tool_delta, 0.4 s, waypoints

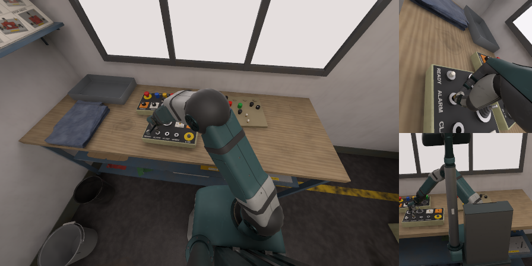R -263 651 476, -2 100 1, -69 -2 72, 2, tips 16 34 124, 16 56 125, 7 45 63. Base. Camera 747, 0 82 57, 100 0 0

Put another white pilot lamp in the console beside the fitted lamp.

R500499515498500500498t501512496i502489496m500500500 B500500500
